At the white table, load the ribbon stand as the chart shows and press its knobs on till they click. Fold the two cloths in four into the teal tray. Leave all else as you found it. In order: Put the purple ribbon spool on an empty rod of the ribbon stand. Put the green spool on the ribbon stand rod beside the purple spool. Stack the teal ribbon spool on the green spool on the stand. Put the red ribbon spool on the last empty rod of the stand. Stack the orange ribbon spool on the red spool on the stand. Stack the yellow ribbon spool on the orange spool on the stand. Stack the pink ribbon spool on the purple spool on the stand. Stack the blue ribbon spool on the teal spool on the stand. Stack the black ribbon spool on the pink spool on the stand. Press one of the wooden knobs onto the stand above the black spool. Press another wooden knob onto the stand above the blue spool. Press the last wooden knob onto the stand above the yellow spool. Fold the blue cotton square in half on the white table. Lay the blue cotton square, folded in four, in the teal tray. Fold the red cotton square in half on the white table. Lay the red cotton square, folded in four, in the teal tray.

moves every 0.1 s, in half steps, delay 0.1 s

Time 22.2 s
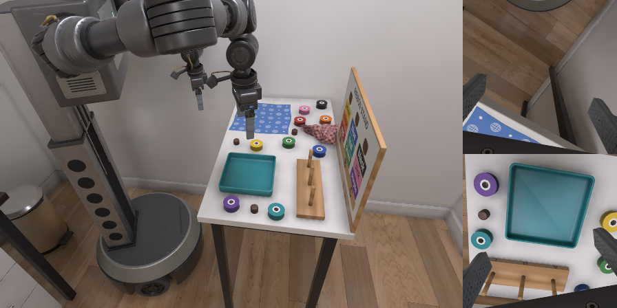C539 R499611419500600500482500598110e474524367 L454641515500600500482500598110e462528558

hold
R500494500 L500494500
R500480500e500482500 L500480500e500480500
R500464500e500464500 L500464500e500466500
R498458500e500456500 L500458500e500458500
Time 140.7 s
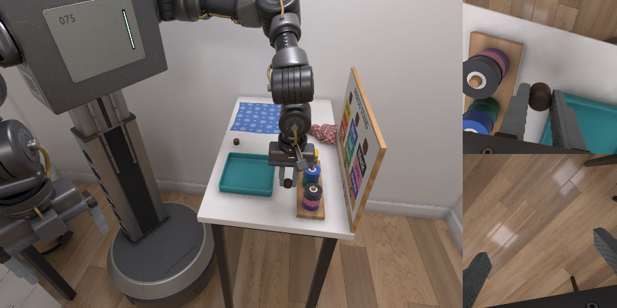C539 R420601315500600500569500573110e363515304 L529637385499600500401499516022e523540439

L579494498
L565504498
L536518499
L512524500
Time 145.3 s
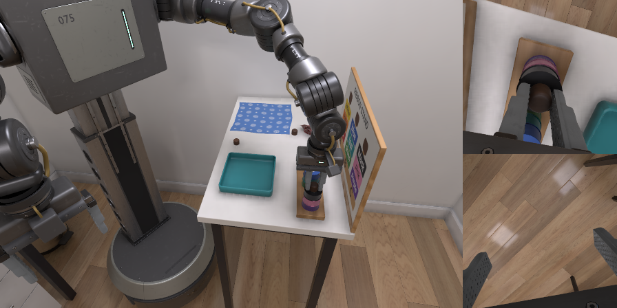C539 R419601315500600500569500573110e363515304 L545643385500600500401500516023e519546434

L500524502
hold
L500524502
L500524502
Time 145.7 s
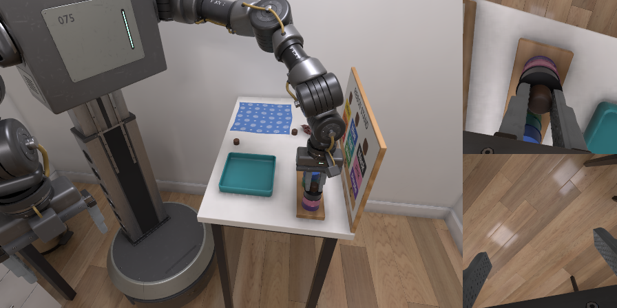C539 R419601315500600500569500573110e363515304 L545643385500600500401500516023e519547434

hold
hold
hold
L500518502
L500514502
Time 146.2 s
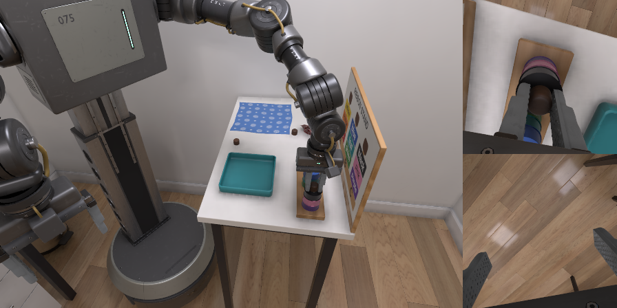C539 R419601315500600500569500573110e363515304 L545644385500600500401500516023e519547434

L500510502
L500506502
L500504502
L500500502500500500500
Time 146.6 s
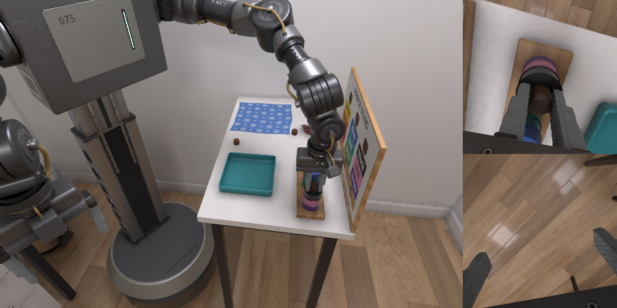C539 R420601315500600500569500573110e363515304 L545644385500600500401500516022e519547434

L500498502
L500496502
hold
hold
hold
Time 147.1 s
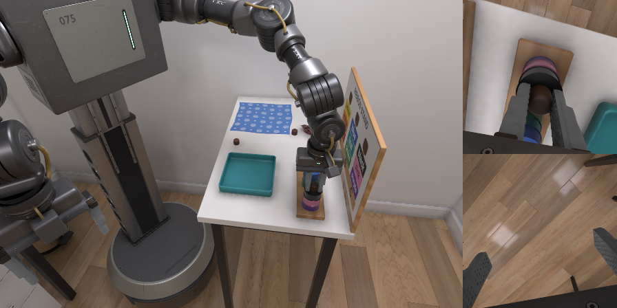C539 R420601315500600500569500573110e363515304 L545644385500600500401500516022e520546435

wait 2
L500500500
hold
L498498502
hold
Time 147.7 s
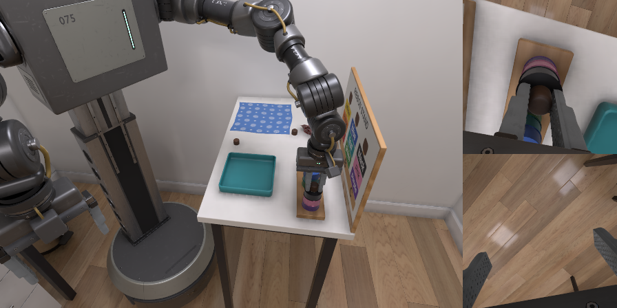C539 R420601315500600500569500573110e363515304 L545644385500600500401500516022e519546434

L500498502500500500518
hold
hold
hold
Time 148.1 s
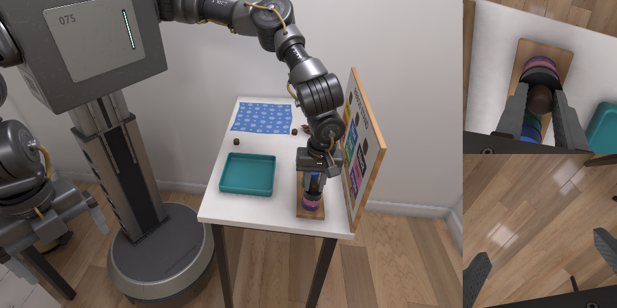C539 R420601315500600500569500573110e363515304 L545644385500600500401500516034e520546435

hold
hold
L500486500
L498470502
L493456509
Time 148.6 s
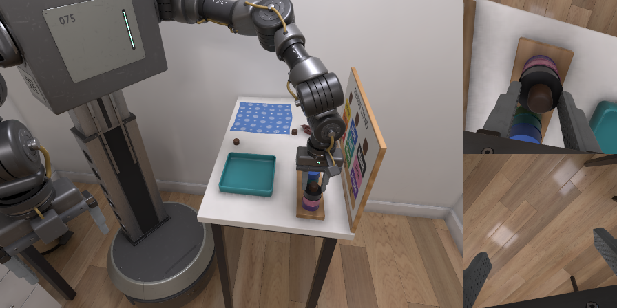C539 R420601315500600500569500573110e363515304 L545643385500600500401500516040e520545435

L483458524
L464476548
L447498568
L440508579
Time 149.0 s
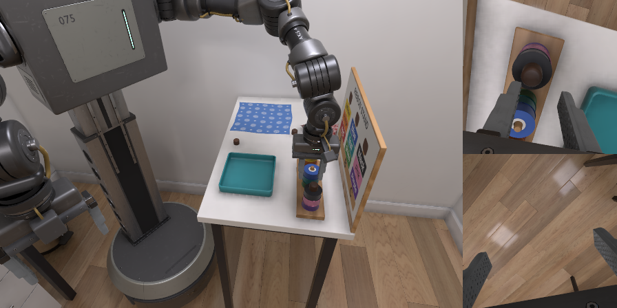C539 R420601315500600500569500573110e363515304 L541635390500600500401500516040e526538443

L439512581
L445516586
L451520589500502502500
L455522589
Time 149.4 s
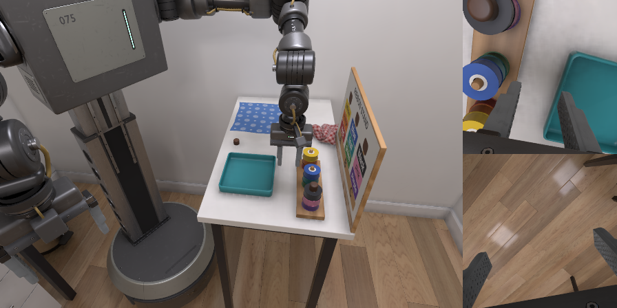C539 R420601315500600500569500573110e363515304 L529637407501600500401501516040e533538460

L455524589
L455524589502502502500e511512558
L455524589e509508558
L457522587e506516561
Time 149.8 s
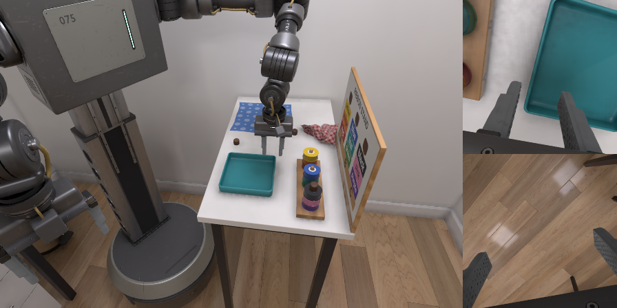C539 R420601315500600500569500573110e363515304 L519642426500600500402500517040e537541475

L457522589500502500500e504518563
L459522588e502522565
L457522587e499522560
L453522585
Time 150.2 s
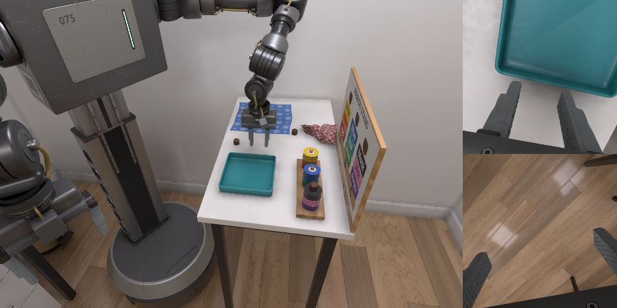C539 R420601315500600500569500573110e363515304 L510647445500600499402500519040e538545488

L447522582502502500500
L442522579e493540556
L440524573e487550553
L452532559e488546545
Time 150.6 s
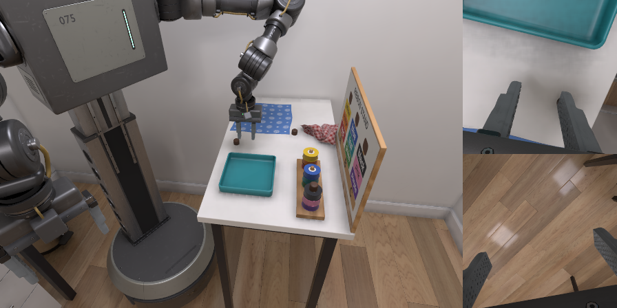C539 R420601315500600500569500573110e363515304 L499652462500600500402500520040e537551500

L467538538e489540527
L483540520e492532517
L493536507e493526509
L500526500e498514504
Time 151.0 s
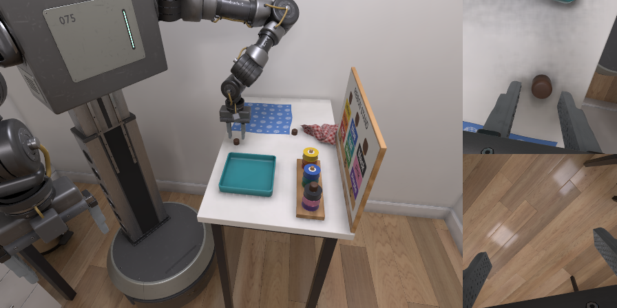C539 R420601315500600500569500573110e363515304 L492659471500600500402500520040e534560506

L500520500
L500514500
L500510500
hold
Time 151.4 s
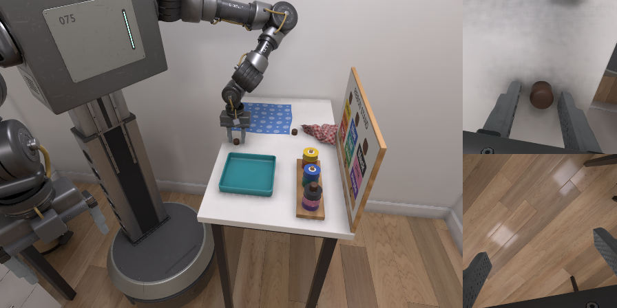C539 R420601315500600500569500573110e363515304 L492664472500600500402500520040e533563507

hold
hold
L500500500498500500460
hold
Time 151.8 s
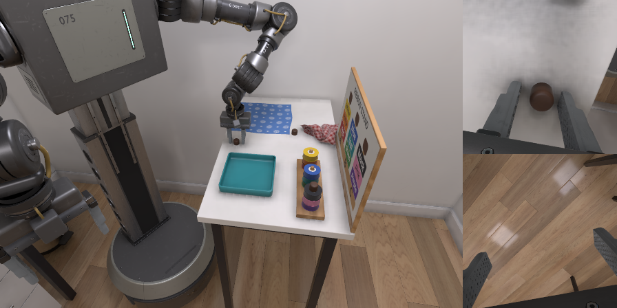C539 R420601315500600500569500573110e363515304 L492664471500600500402500520040e533563507

L500500500500500500500
hold
hold
hold
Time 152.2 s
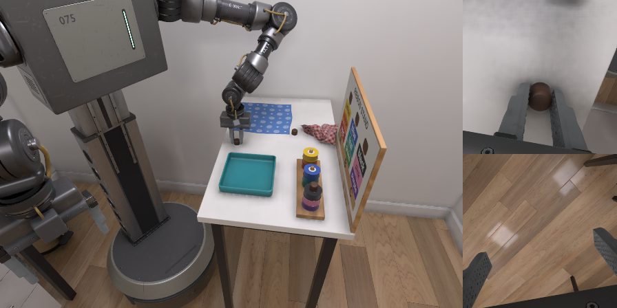C539 R420601315500600500569500573110e363515304 L492664471500600500402500520023e533563507

hold
hold
L498486500
L500470500
L502454498
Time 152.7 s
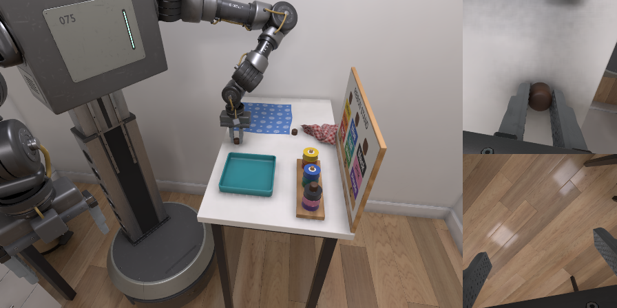C539 R420601315500600500569500573110e363515304 L492663471500600500402500520023e533563507

L507446493
L524452469
L545464445
L559474431e513460457
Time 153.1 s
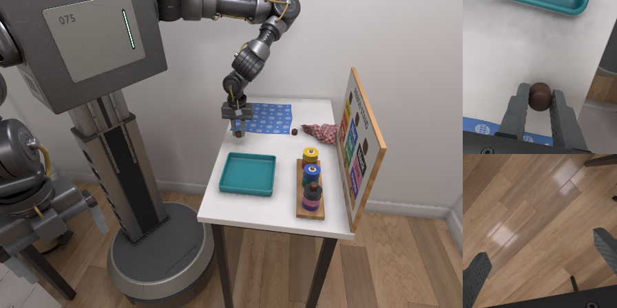C539 R420601315500600500569500573110e363515304 L495653467500600499402500520023e535556506

L562478425
L560476425500498500500
L560474427
L559474429500498500500
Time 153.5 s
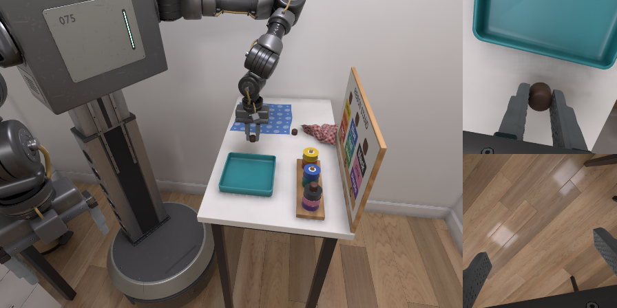C539 R420601315500600500569500573110e363515304 L508647451500600500402500519023e538549496

L558474427
L558472427500498498500e502472450
L560472427e500472450
L558474427500498498500e497478445
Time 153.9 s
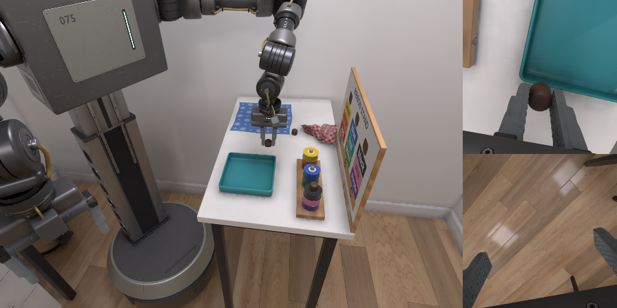C539 R420601315500600500569500573110e363515304 L520642436500600500402500518023e538544487

L560474427e495480443
L561476429498498500500
L563480431498498500500
L569486432
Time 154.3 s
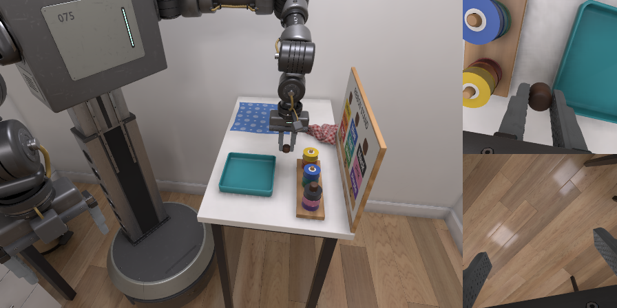C539 R420601315500600500569500573110e363514304 L533637421500600500401500516023e537539476

L568492436
L561500447
L548508458
L529520475
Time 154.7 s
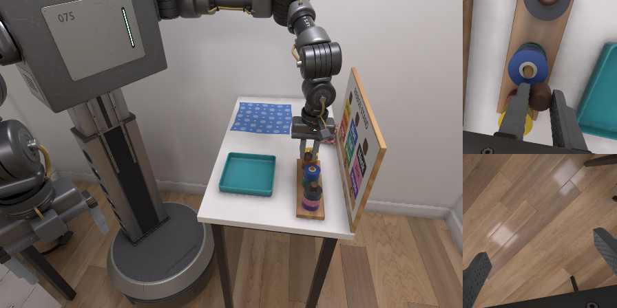C539 R420601315500600500569500573110e363514304 L546636408499600500401499516023e534539463

L511524491
L502518500
hold
hold
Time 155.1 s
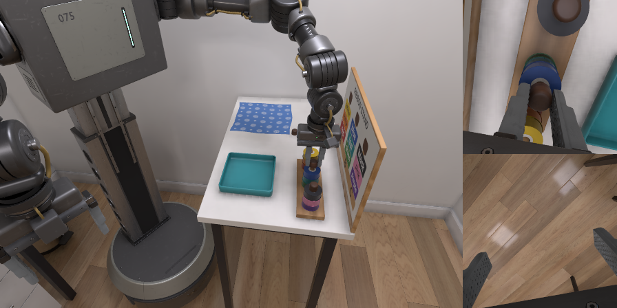C539 R420601315500600500569500573110e363514304 L549639406500600500401500516023e532542458

hold
L500500500
L500502500
L500504500502500500500
L500506500
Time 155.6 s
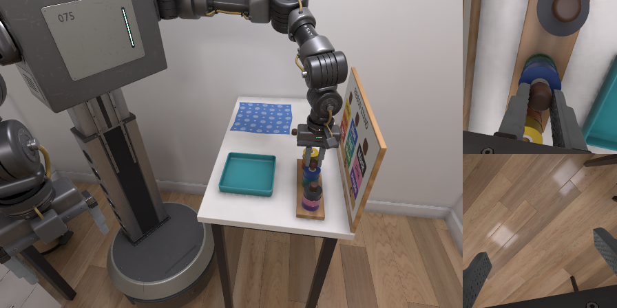C539 R420601315500600500569500573110e363514304 L549640406500600500401500516023e532542458

L500506500
L500504500
L500504500
L500504502
